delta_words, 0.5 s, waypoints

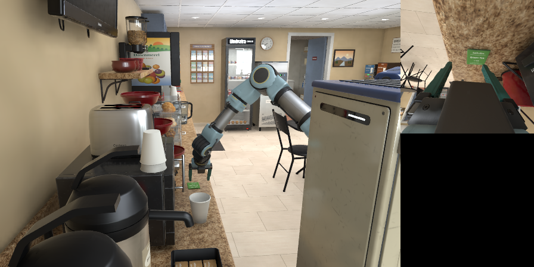R -6 540 1252, -6 83 55, -100 -1 -9, 74. Camera 1502, 0 25 97, 100 0 0

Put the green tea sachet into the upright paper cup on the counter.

R left 32 down 23 away 32 tipnear 4 ccw 4 tipright 1
